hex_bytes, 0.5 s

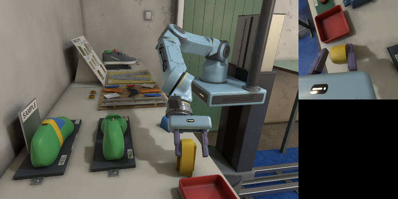R 78 282 391, -3 64 -77, -100 0 3, 53. Camera 1162, 0 36 93, 100 -1 0

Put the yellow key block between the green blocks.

7E67FB826800800800439
